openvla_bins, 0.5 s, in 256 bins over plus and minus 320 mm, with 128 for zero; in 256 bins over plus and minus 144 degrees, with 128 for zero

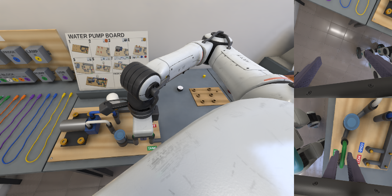R -14 135 402, -1 65 76, -7 -76 65, 24. L -502 236 113, 0 65 76, 83 -42 37, 128. Base. Head -34 49. Camera 510, 0 -66 -76

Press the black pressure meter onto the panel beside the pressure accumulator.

131 115 125 128 128 128 122 128 128 128 128 128 128 255 128 128 128 128 128
